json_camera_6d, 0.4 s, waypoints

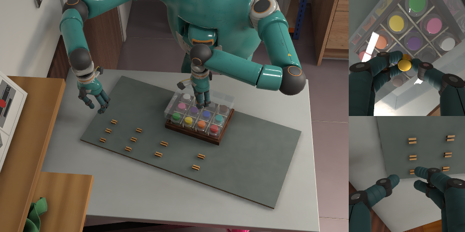R -274 -33 1847, 11 63 77, 91 25 -33, 21, tips 0 -20 145, 12 19 146, -12 18 146. L 91 -54 1880, 3 61 79, -35 -73 58, 10, tips 0 13 145, 12 -14 146, -12 -13 146. Base. Camera 1577, -3 -61 -79
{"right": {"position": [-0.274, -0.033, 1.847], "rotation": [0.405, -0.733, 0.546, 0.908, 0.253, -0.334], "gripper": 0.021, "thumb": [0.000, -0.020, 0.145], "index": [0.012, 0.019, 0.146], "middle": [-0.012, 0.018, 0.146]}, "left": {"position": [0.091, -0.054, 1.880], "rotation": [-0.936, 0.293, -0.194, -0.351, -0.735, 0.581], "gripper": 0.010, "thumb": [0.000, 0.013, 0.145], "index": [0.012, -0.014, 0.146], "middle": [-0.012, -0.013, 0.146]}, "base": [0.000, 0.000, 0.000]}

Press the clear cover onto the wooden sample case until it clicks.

{"right": {"position": [-0.274, -0.033, 1.847], "rotation": [0.405, -0.733, 0.546, 0.908, 0.253, -0.333], "gripper": 0.022, "thumb": [0.000, -0.021, 0.145], "index": [0.012, 0.019, 0.146], "middle": [-0.012, 0.019, 0.146]}, "left": {"position": [0.092, -0.049, 1.884], "rotation": [-0.936, 0.295, -0.193, -0.351, -0.733, 0.582], "gripper": 0.000, "thumb": [0.000, -0.015, 0.128], "index": [0.012, 0.009, 0.136], "middle": [-0.012, 0.008, 0.135]}, "base": [0.000, 0.000, 0.000]}
